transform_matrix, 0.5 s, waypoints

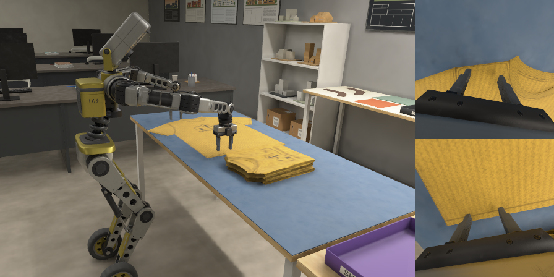R 521 -302 33, 0 0 -100, 100 2 0, 60. L 507 325 34, 0 0 -100, 100 2 0, 60. Base. Camera -315 -1735 646, 43 84 -32, 89 -45 3
right matrix: -0.022 1.000 0.000 0.521 1.000 0.022 -0.001 -0.302 -0.001 0.000 -1.000 0.033; gripper: 0.060
left matrix: -0.017 1.000 0.003 0.507 1.000 0.017 0.001 0.325 0.001 0.003 -1.000 0.034; gripper: 0.060
base: 0.000 0.000 0.000

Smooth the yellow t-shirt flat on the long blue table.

right matrix: -0.022 1.000 0.001 0.521 1.000 0.022 -0.001 -0.302 -0.001 0.001 -1.000 0.014
left matrix: -0.017 1.000 0.006 0.506 1.000 0.017 0.001 0.325 0.000 0.006 -1.000 0.014
